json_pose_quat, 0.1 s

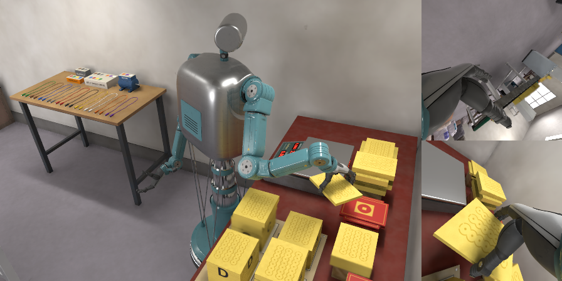R 129 -600 1006, 1 -2 -100, 98 -22 2, 96, tips 15 -23 116, 21 111 121, 4 112 122. L -379 236 740, -92 2 39, 39 1 92, 96, tips 15 12 123, 21 -106 124, 4 -106 125. Base. Camera -810 -1246 1933, 43 72 -54, 83 -55 -7
{"right": {"position": [0.129, -0.600, 1.006], "rotation": [0.013, 0.779, 0.626, -0.002], "gripper": 0.096, "thumb": [0.015, -0.023, 0.116], "index": [0.021, 0.111, 0.121], "middle": [0.004, 0.112, 0.122]}, "left": {"position": [-0.379, 0.236, 0.740], "rotation": [0.590, 0.381, -0.399, -0.589], "gripper": 0.096, "thumb": [0.015, 0.012, 0.123], "index": [0.021, -0.106, 0.124], "middle": [0.004, -0.106, 0.125]}, "base": [0.000, 0.000, 0.000]}

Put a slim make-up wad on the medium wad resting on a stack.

{"right": {"position": [0.086, -0.612, 1.006], "thumb": [0.015, -0.022, 0.116], "index": [0.021, 0.108, 0.122], "middle": [0.004, 0.111, 0.122]}}
